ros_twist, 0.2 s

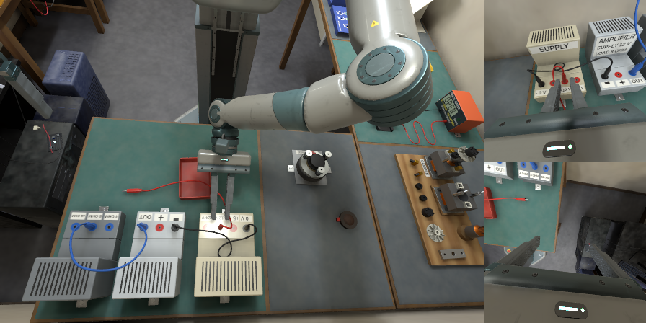R 422 -473 233, 0 0 -100, 0 -100 0, 128. L 604 -8 82, 78 0 -62, 1 -100 1, 23. Base. Camera 757 -42 722, -43 13 -89, 1 99 14

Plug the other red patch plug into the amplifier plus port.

right_twist: {linear: {x: 0.000, y: 0.000, z: 0.000}, angular: {x: 0.00, y: 0.00, z: 0.00}}
right_gripper: {position: 0.128}
left_twist: {linear: {x: -0.109, y: -0.148, z: 0.082}, angular: {x: -1.03, y: 0.55, z: 0.50}}
left_gripper: {position: 0.023}
cmd_vel: {linear: {x: 0.000, y: 0.000}, angular: {z: 0.00}}
